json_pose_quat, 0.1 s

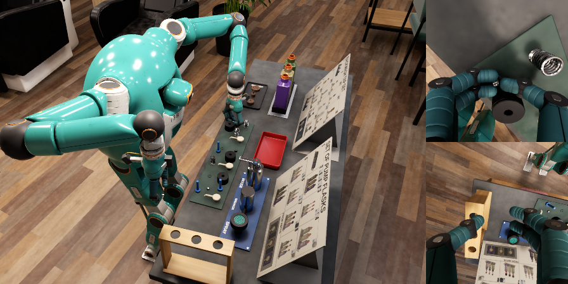R 269 -434 1092, 0 0 -100, -26 97 0, 36, tips 0 -27 145, 12 26 147, -12 26 147. L 306 227 810, -1 0 -100, 80 -60 0, 2, tips 0 12 130, 12 -7 131, -12 -7 130. Base. Camera 605 -985 1866, -23 69 -69, 95 31 0
{"right": {"position": [0.269, -0.434, 1.092], "rotation": [0.002, 0.132, -0.991, 0.002], "gripper": 0.036, "thumb": [0.000, -0.027, 0.145], "index": [0.012, 0.026, 0.147], "middle": [-0.012, 0.026, 0.147]}, "left": {"position": [0.306, 0.227, 0.810], "rotation": [0.001, 0.895, 0.445, -0.004], "gripper": 0.002, "thumb": [0.000, 0.012, 0.130], "index": [0.012, -0.007, 0.131], "middle": [-0.012, -0.007, 0.130]}, "base": [0.000, 0.000, 0.000]}

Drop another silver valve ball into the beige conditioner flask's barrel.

{"right": {"index": [0.012, 0.026, 0.146]}, "left": {"position": [0.308, 0.230, 0.833], "gripper": 0.001, "thumb": [0.000, 0.011, 0.129], "index": [0.012, -0.006, 0.130]}}
